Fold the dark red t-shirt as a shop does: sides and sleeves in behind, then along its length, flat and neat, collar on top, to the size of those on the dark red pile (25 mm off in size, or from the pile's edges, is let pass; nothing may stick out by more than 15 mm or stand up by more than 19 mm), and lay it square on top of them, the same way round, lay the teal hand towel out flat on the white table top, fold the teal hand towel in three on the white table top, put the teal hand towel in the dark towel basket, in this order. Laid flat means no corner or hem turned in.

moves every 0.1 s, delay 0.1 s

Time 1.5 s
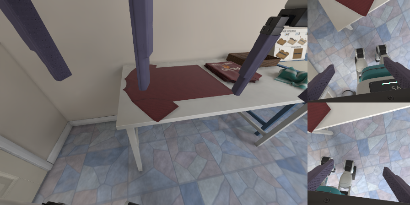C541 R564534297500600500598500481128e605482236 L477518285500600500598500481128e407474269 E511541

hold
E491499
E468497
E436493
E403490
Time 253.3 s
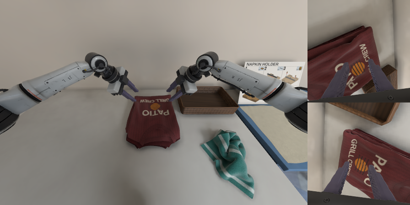C542 R520592366460585534518543412050e597545290 L470592367540585534517457589051e396546288 E500542

R509506489505489500500 L491506489506512500500
R509506488505489500500 L490506489506512500500
R509505488506489500500 L490507489505511500500
R509505488506489500497 L491506489505511500500
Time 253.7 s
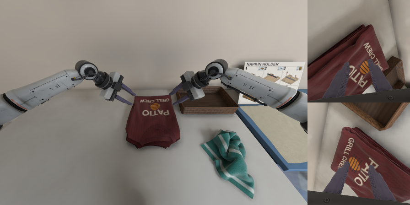C542 R524594361454582534533551420050e605548284 L466595362546582535532448580048e388549282 E500542

R509505488506488500500 L491506488506511500500
R509506488506488500500 L491506488506511500500
R509506488505489500500 L490507489506512501500
R508506488505489500500 L490507489506512500500
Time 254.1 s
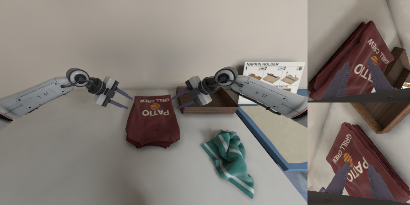C542 R528597356448579533546558433047e612551278 L462598356552579534545442568048e382551275 E500542

R509505488506488500500 L490506488505511500500
R509505487506488500500 L490506488505511500500
R509506487506489500500 L491506489506511500500
R509506488506489500500 L491507489506512500500
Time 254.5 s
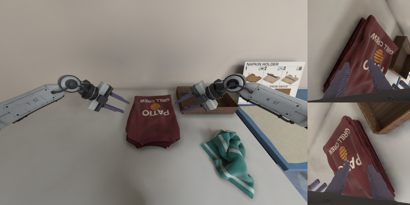C542 R532599350443576530556564448047e617552272 L457600351557576531555436554048e377553269 E500542

R509505488506489500500 L490507488506512500500
R509505487505489500500 L490506488506511500500
R509506487505488500500 L490506488506511500500
R509506487506488500497 L490506488506511501497
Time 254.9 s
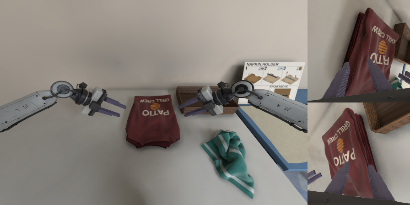C542 R536601345438573527564568464047e621554266 L453603346562573528564432537048e374555263 E500542

R510506488506489500500 L490507489506511501500
R509505487506489500500 L491507488506512500500
R509506487506488499500 L490507488505512500500
R509506487506488499500 L490506488506511500500
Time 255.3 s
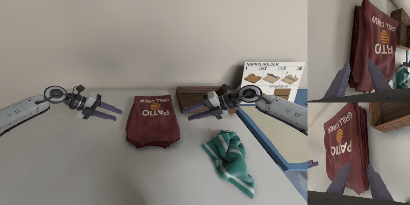C542 R541604339433571522569570482044e624555260 L449606341566571523569430518045e371556258 E500542

R510506488506489500500 L490506488506511500500e495497492
R509505488505490500500 L491506488505511500500
R506503493503493500500 L494504493503507501500
R501501498
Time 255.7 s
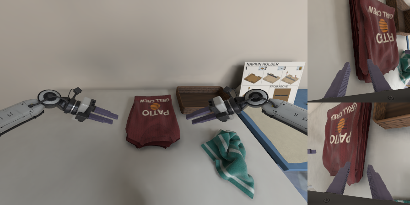C542 R545606334430570517571571499044e626555256 L445609336570570518570429501045e369555255 E500542

hold
hold
R500500500 L509501500
L518503500500500500497
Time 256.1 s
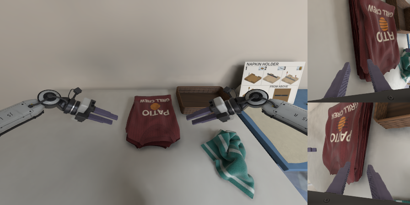C542 R545606334430569517570571501044e626555256 L445609336569570518571430501045e369555255 E500542

L521503500
L519503500
L517504500
L516504500
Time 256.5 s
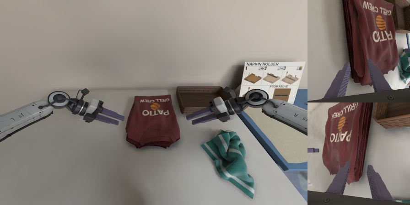C542 R545606334430569517571571501044e626555256 L454610336569570517571429500042e371557258 E500542

L515503500
L513503500
L511504500
L510505500
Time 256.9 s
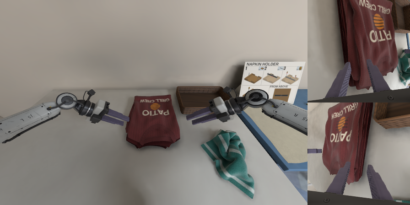C542 R545606334430569517571571501044e626555256 L460612336569570518571429500042e373559260 E500542

L509505500
L508505500
L507504500
L507503500
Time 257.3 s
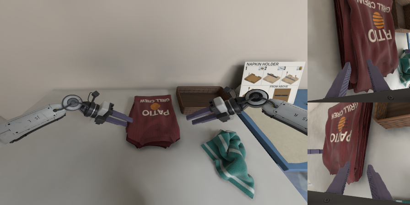C542 R545606334430569517571571501044e626555256 L464614336569570518571429500042e375560262 E500542

L507502500
L507501500
L506500500
L506500500
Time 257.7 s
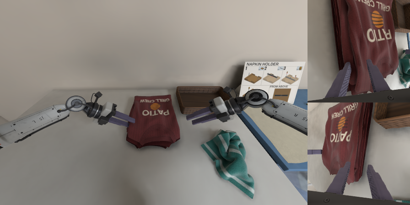C542 R545606334430569517571571501044e626555256 L467615336569570518571430500042e376561263 E500542

L507500500
L507500500
L506500500
L505501500
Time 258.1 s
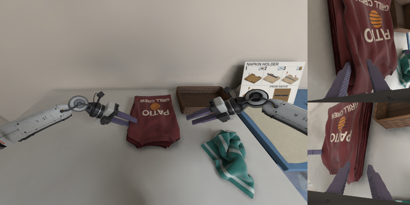C542 R545606334430569517571571501044e626555256 L470615336569570518571430500042e377561264 E500542

L504501500
hold
hold
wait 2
L500501500500500499493
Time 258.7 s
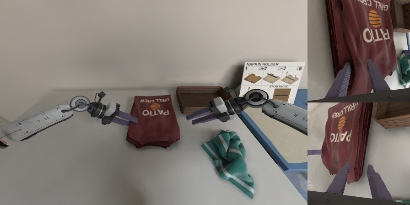C542 R545606334430569517570571501044e626555256 L471615336569570518571430500042e377562265 E500542

L499502500
L498503500500500500487
L498502500
L497502500500500500493
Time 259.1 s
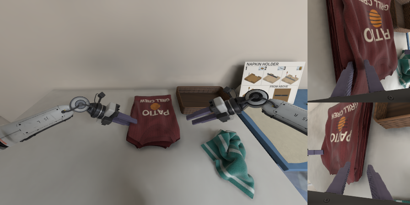C542 R545606334430569517570571501044e626555256 L470615336570570518571429500028e377562265 E500542

L497502500
L497502501500500500494
L497501501
L496501500500500500494
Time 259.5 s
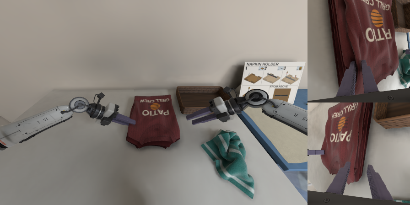C542 R545606334430569517570571501044e626555256 L469616336570570517571429500016e377562264 E500542

L496502500
L497502500500500500497
L497501500
L497501500
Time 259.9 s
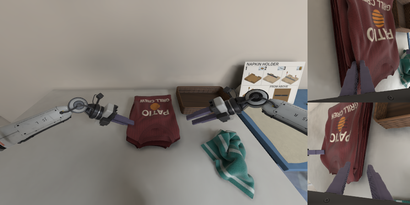C542 R545606334430569517570571501044e626555256 L468617336570569517570429500008e377562263 E500542

hold
hold
L500501500
hold
L499500500
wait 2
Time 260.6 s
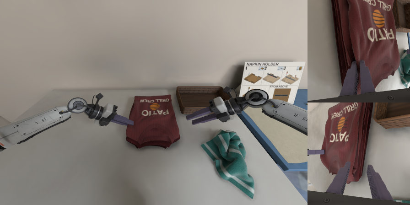C542 R545606334430569517570571501044e626555256 L467617336570569517570429500008e376562263 E500542

L500500500
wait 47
L499500500
hold
hold
L500500500
hold
hold
hold
hold
hold
hold
hold
hold
L500500500500500500506
hold
hold
hold
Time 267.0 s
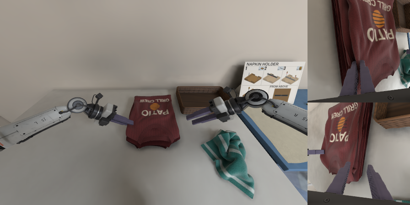C542 R545606334430569517570571501044e626555256 L467617336570569518570429500008e376562263 E500542

hold
hold
L500500500500500500506
L499500500
L499501500500500500507
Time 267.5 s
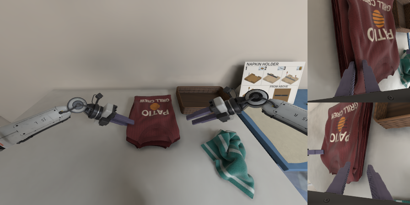C542 R545606334430569517570571501044e626555256 L467617336570569518570429500020e376562263 E500542

L499501500
L497503500500500501506
L496502500
L498500500500500500505
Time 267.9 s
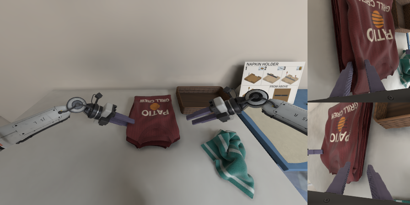C542 R545606334430569517570571501044e626555256 L466617336570569518571429500032e376562263 E500542

L499499500
L498498500
L498498500
L498497500
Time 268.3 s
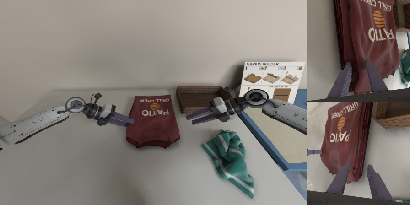C542 R545606334430569517570571501044e626555256 L465616336570569518571429500037e376562262 E500542

L498497500
L496497500
L493495500
L490492500
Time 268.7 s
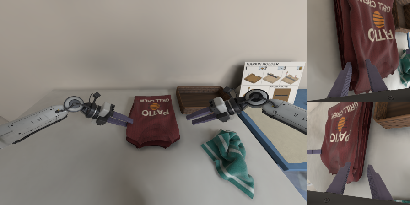C542 R545606334430569517570571501044e626555256 L464615336570569518571429500037e375561262 E500542

L487489500
L485487500
L481489500
L480492500
